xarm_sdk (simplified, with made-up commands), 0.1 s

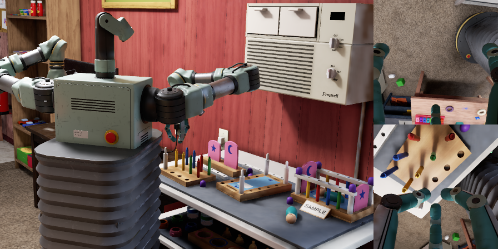R 400 -147 178, 0 0 -100, -90 44 0, 19, tips 0 -18 146, 15 9 147, -15 9 146. L 370 372 288, 0 0 -100, 0 -100 0, 142, tips 0 82 147, 71 -41 147, -71 -41 147. Base. Camera -1393 -652 669, 94 25 -23, 26 -97 2
right.set_servo_cartesian([399.9, -146.9, 177.8, 179.9, -0.3, -116.0])
right.set_gripper_position(114)
right.move_thumb(0.0, -17.8, 146.4)
right.move_index(15.3, 8.6, 146.9)
right.move_middle(-14.9, 8.5, 146.2)
left.set_servo_cartesian([369.9, 372.5, 287.8, -180.0, 0.1, 0.0])
left.set_gripper_position(850)
left.move_thumb(0.0, 82.0, 146.6)
left.move_index(71.1, -41.1, 146.5)
left.move_middle(-71.1, -41.0, 146.5)
base.move(0.0, 0.0, 0.0)

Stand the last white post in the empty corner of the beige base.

right.set_servo_cartesian([428.1, -94.1, 157.1, 180.0, 0.1, -116.0])
right.move_thumb(0.0, -17.2, 146.4)
right.move_index(15.4, 8.6, 146.9)
right.move_middle(-14.8, 8.7, 146.1)
left.set_servo_cartesian([369.9, 372.6, 287.7, -180.1, 0.1, 0.0])
